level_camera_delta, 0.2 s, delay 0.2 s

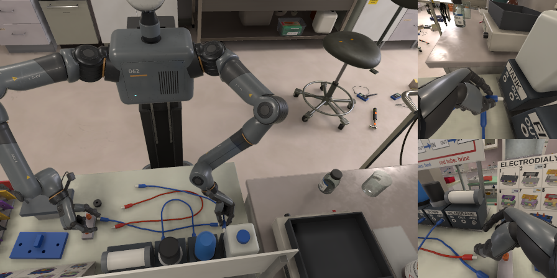R -363 984 377, 68 73 4, 6 0 -100, 19, tips 26 20 124, 26 72 125, 6 40 65, -13 38 59. L 118 1034 411, -3 75 -66, -94 -25 -24, 0, tips 21 -38 124, 25 -62 126, 6 -40 65, -13 -38 59. Base. Camera 1937, 5 78 62, 100 -6 0

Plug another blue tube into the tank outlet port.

R500500500500500500499t500500500i500500500m500500500r500500500 L500498496502496500500t502483494i499513496m500500500r500500501 B500500500
